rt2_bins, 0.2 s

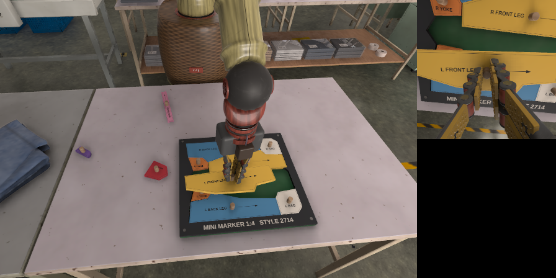R 773 119 897, 1 -1 -100, -24 97 -1, 11. Base. Camera 1087 53 1401, -65 1 -76, 0 100 1

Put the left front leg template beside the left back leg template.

0 122 158 124 128 129 120 255 128 128 128
